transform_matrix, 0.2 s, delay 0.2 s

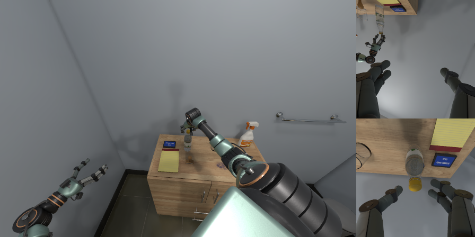R 585 -556 1050, 37 -27 -89, 58 81 0, 55, tips 0 -36 145, 12 38 147, -12 34 146. L 650 33 1113, 47 -88 -1, 88 47 -6, 104, tips 0 61 146, 12 -60 147, -12 -60 147. Camera 122 -59 1645, 62 -53 -58, -65 -76 0
right matrix: -0.725 0.583 0.367 0.585 0.518 0.813 -0.268 -0.556 -0.454 -0.005 -0.891 1.050; gripper: 0.055; thumb: 0.000 -0.036 0.145; index: 0.012 0.038 0.147; middle: -0.012 0.034 0.146
left matrix: -0.055 0.878 0.475 0.650 -0.017 0.474 -0.880 0.033 -0.998 -0.056 -0.011 1.113; gripper: 0.104; thumb: 0.000 0.061 0.146; index: 0.012 -0.060 0.147; middle: -0.012 -0.060 0.147

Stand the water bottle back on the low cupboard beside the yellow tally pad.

right matrix: -0.726 0.583 0.366 0.565 0.517 0.813 -0.268 -0.541 -0.454 -0.005 -0.891 1.106; gripper: 0.080; thumb: 0.000 -0.049 0.145; index: 0.012 0.049 0.147; middle: -0.012 0.048 0.146
left matrix: -0.055 0.878 0.475 0.650 -0.018 0.475 -0.880 0.033 -0.998 -0.057 -0.010 1.113; index: 0.012 -0.061 0.146; middle: -0.012 -0.060 0.146
